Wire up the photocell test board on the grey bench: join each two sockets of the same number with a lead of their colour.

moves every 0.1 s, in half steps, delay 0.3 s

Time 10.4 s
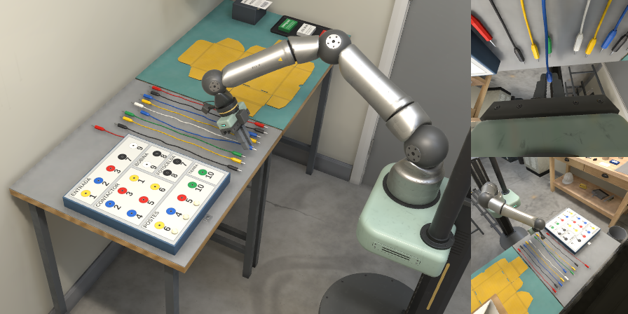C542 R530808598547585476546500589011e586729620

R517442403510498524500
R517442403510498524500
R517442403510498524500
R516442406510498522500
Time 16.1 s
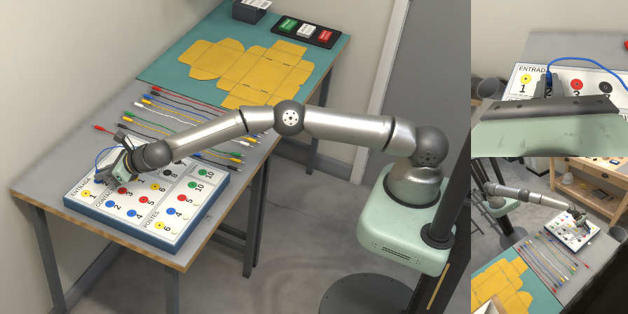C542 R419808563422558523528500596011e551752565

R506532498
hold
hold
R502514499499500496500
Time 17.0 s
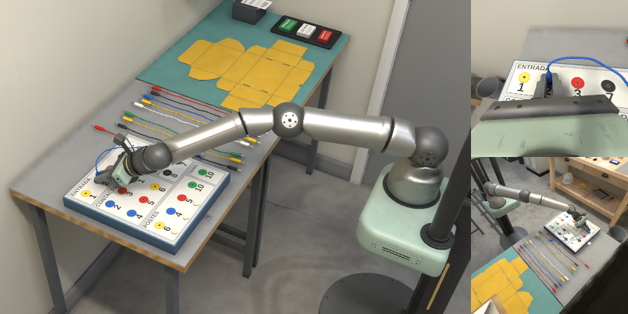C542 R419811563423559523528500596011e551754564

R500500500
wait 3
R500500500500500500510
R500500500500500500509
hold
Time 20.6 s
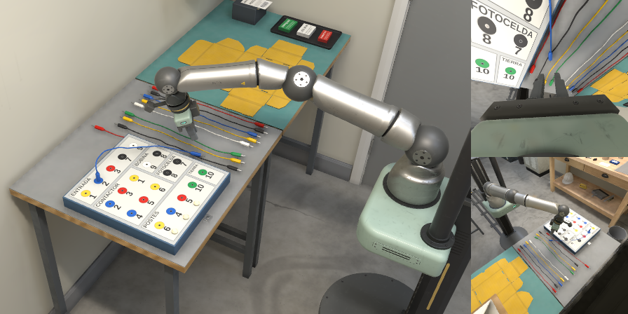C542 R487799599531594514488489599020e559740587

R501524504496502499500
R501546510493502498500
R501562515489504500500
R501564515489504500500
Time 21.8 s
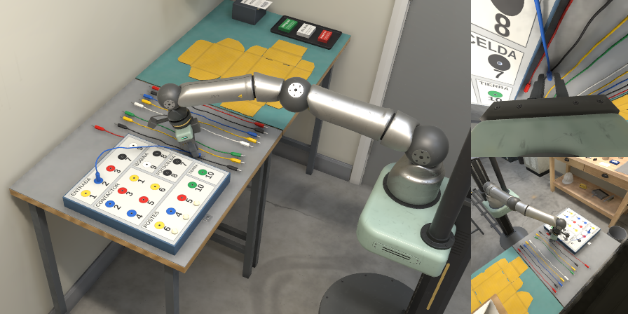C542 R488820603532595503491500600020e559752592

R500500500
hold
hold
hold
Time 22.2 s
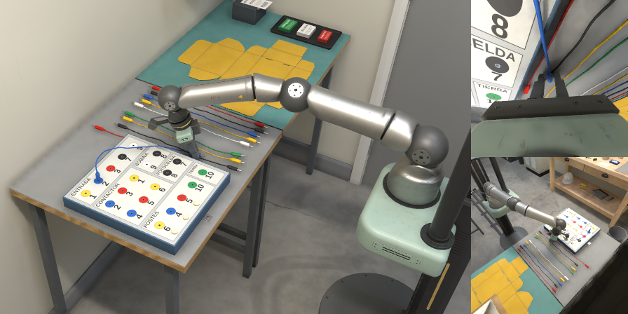C542 R489821603532595503491500600020e559752592

hold
R497488497
R493472492499502504500
R482448479499504509500
R472428467498506513500
R457424449498510520500
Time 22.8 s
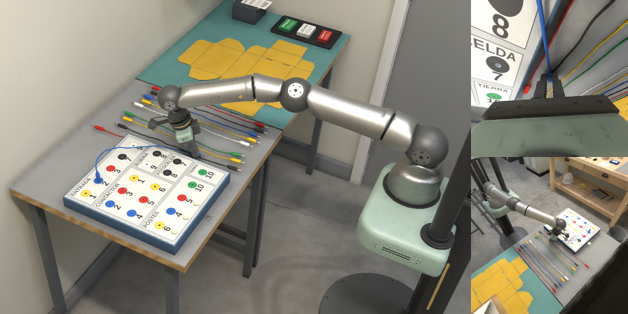C542 R488820602532595503491500600011e558752592

R447426438500514523500
R437426429499516528500
R434430426500516530500
R429438423501516534500
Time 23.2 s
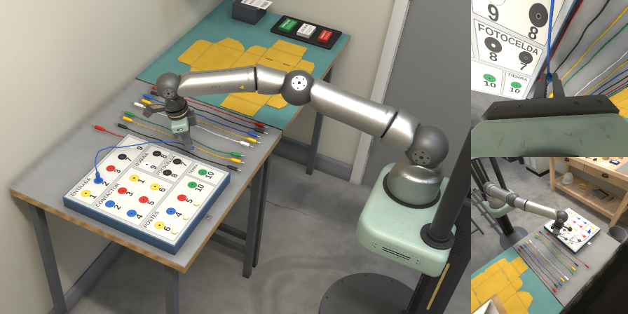C542 R482806595522597501496500600011e559744590

R426450420504516537500
R420466418506514542500
R415478413506514549500
R412486412507512551500
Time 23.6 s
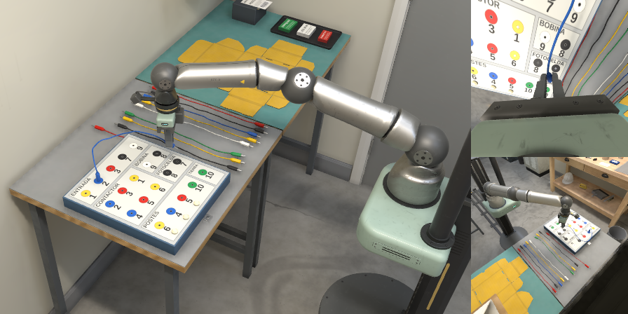C542 R468791579500600500508500600011e558737581

R412486412509512550500
R412488412511512549500
R418492416513512549500
R435510434511510543500
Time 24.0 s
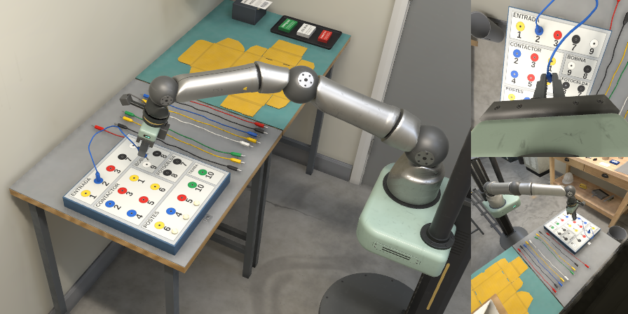C542 R449785561467594507519500598011e558731574

R456534454510506535500
R478560478507504525500
R495576493506502517500
R503574501504500511500
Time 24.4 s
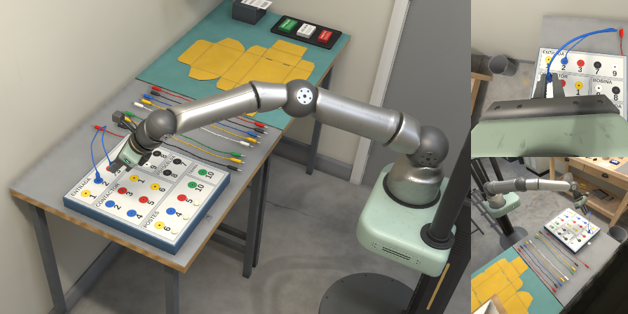C542 R432784543439577518528500596011e555733559

R504560499503500508500
R503544501
R501534502501502502500
R501526502
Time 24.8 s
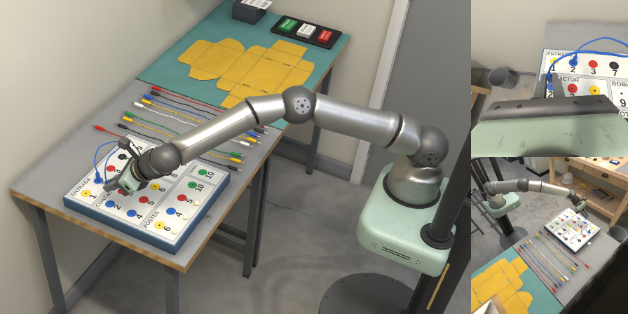C542 R430798540428566522530500596011e554735557

R500522500
R500514500
R502512499
hold
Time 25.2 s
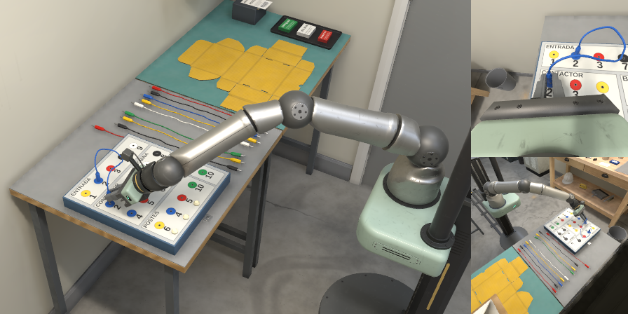C542 R430806540427564523530500595011e553738556

hold
hold
R504520499501500496500
R504530499500500494500
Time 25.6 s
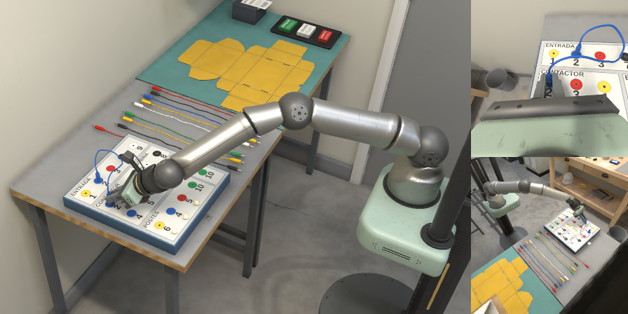C542 R430808540426564523530500595011e553739556

R506536498
R506538498
R506540498
hold
hold
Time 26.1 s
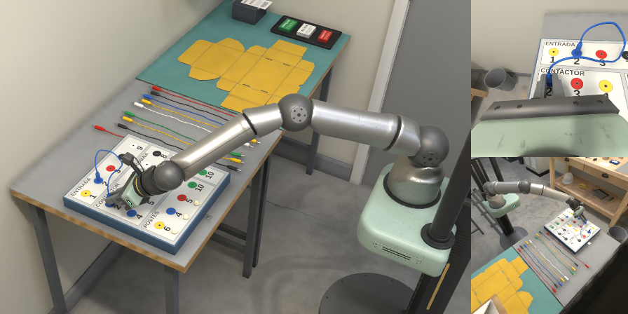C542 R430809540426564523530500595011e552740555

R502514499498500494500
R500500500499500496500
R500496500
hold
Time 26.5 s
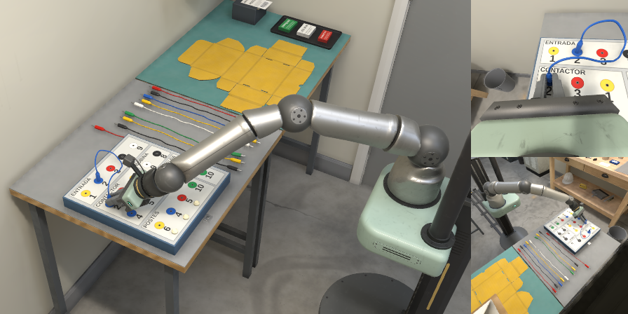C542 R430810540426563524530500595011e552741555

hold
R500496500500500500510
R500496500500500500509
hold
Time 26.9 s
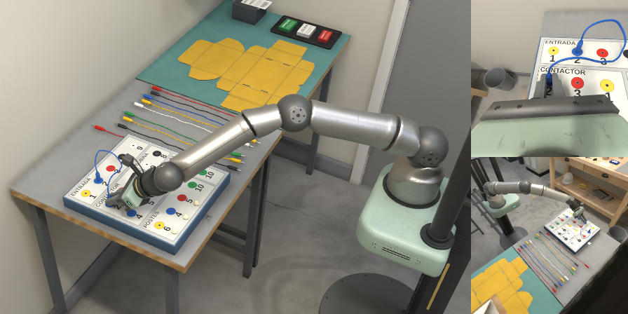C542 R430810540427564523530500595011e552740555

hold
R506498498
R513490495
R525476493
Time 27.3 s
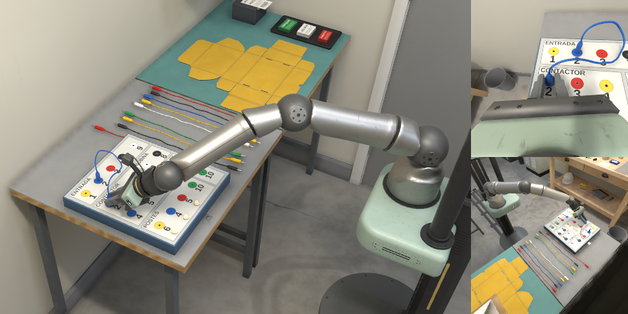C542 R430810540427564523530500595020e552740555

R538460489
R552440486499500496500
R558422484497500492500
R564422495495502487500
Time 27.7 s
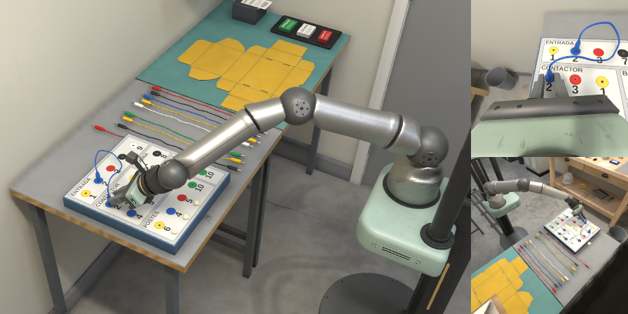C542 R434806539427564523530500595020e554735556

R570438514493504479500
R576462541490504472500
R582488567488506464500
R588504582486506460500
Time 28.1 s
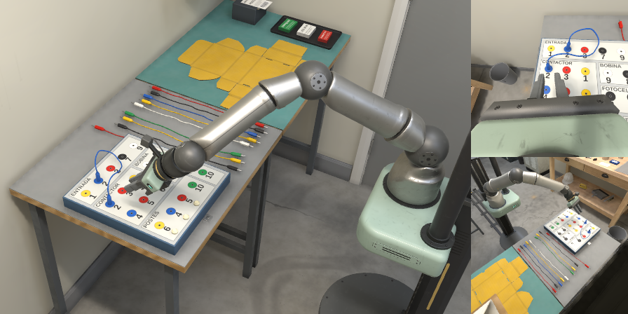C542 R447790537432570522531500595020e561717560

R590510587486506458500
R590510589484506459500
R590508587484506459500
R592508587484506459500
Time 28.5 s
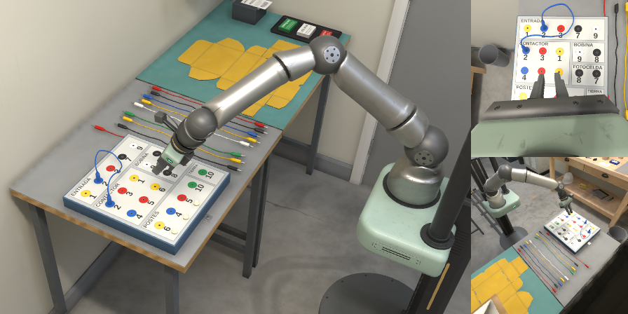C542 R466788551453586518535500593020e570707574

R592508587484506459500
R592510589482506460500
R589512586480506460500
R588518584480506460500
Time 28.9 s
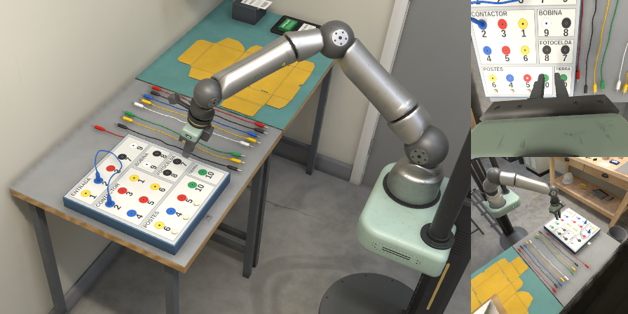C542 R486789570481598508540500592020e578706590

R588528582482506460500
R580538572483506464500
R567544553486506471500
R549542532488504479500
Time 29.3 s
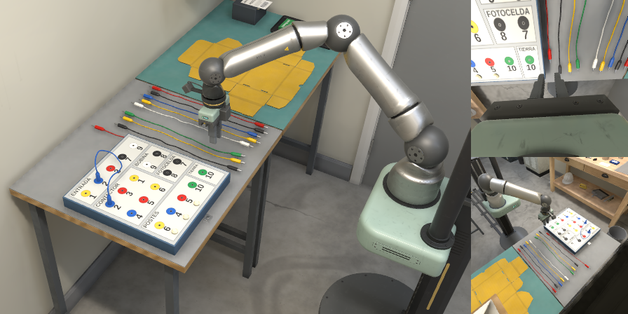C542 R506792589510599495544500590020e585709603

R527534512494502487500
R511522502
R504510499499500498500
R502504499
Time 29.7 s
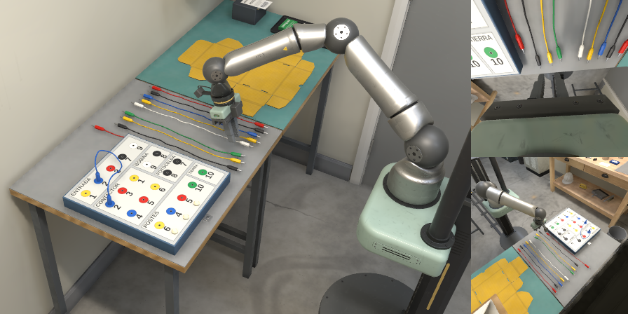C542 R519801599529595484547500588020e587716612

hold
hold
hold
R499508498497498492500
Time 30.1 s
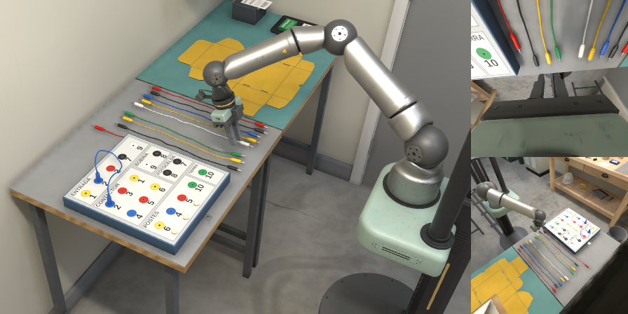C542 R519803599530594484548500588020e587717613

R499518498492494484500
R496534499486490473500
R496544501483486464500
R497548499482486462500
R503546497486488467500
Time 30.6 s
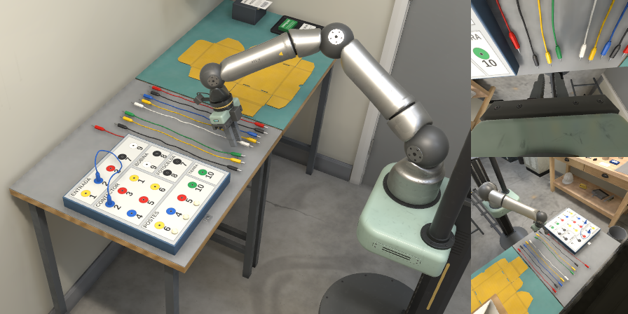C542 R519805598536592482546500589020e584721613

R508542497492492477500
R509540497496496489500
R508528497499498496500
R506516498
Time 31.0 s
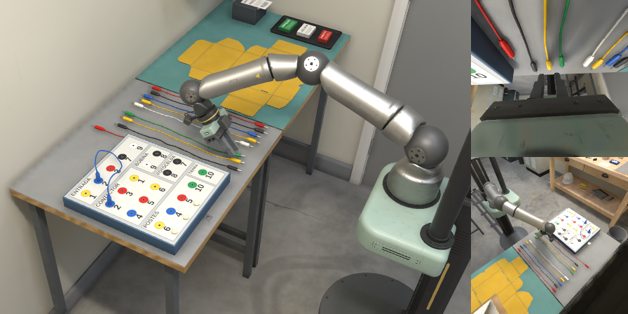C542 R519815598560576476537500593020e570742608

R504508499
R502504499500500500480
hold
hold
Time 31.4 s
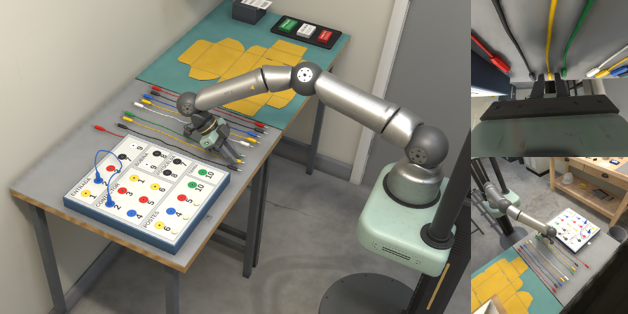C542 R521821597565572476535500594020e568748607

hold
R500500500
hold
hold
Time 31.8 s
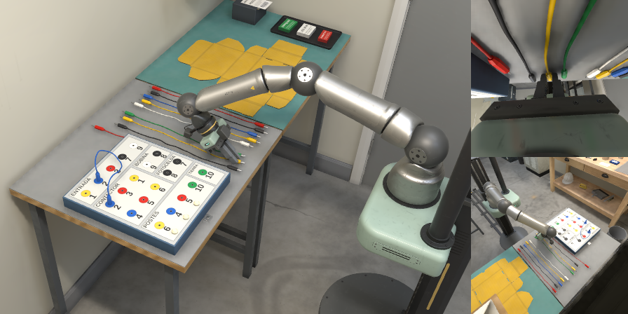C542 R521822597565572476535500594010e568748607

R502488499
R506472498
R514450493501500502500
R521436488501500504500
R534426482504500511500
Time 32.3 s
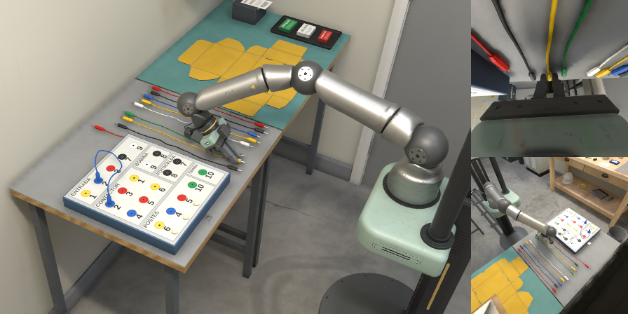C542 R521820597565572476535500594011e568747607

R543424479506502517500
R553420475508502523500
R557418470509502525500
R561414468509502526500
